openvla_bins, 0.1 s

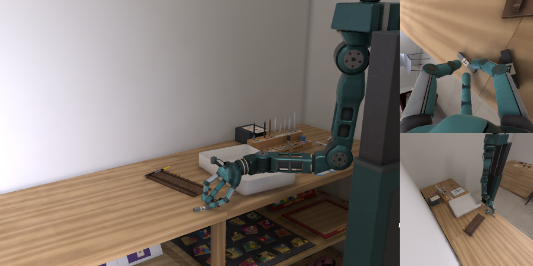R 32 239 1626, -65 76 -2, 67 58 46, 24, tips 0 -20 153, 18 10 153, -17 10 152. Base. Camera 747, 0 -95 -30

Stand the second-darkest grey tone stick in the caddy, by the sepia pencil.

128 131 129 128 128 128 41 128 128 128 128 128 128 128 128 128 128 128 128
